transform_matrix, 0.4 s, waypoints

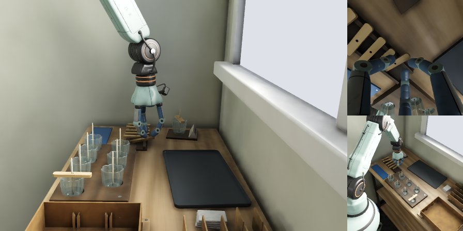R 469 224 46, 7 0 -100, 31 -95 2, 25, tips 0 -30 147, 13 8 147, -14 7 147. Base. Camera 475 -847 390, 6 96 -26, 100 -5 4
matrix: 0.947 0.313 0.067 0.469 0.314 -0.949 0.004 0.224 0.065 0.017 -0.998 0.046; gripper: 0.025; thumb: 0.000 -0.030 0.147; index: 0.013 0.008 0.147; middle: -0.014 0.007 0.147
base: 0.000 0.000 0.000

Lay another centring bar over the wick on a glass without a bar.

matrix: 0.996 -0.047 0.074 0.474 -0.047 -0.999 0.003 0.223 0.073 -0.007 -0.997 0.046; middle: -0.014 0.008 0.147
